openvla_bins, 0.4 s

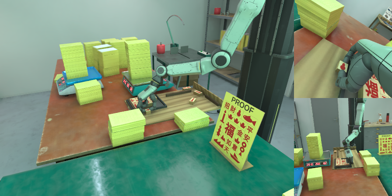R 2 84 1279, 8 95 30, -95 16 -27, 11, tips 23 34 128, 24 78 130, 8 52 79, -13 49 71. Base. Camera 1439, -4 -90 -44

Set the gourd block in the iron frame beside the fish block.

127 109 119 130 130 128 0 128 128 128 128 128 128 128 129 126 128 128 126 128 128 128
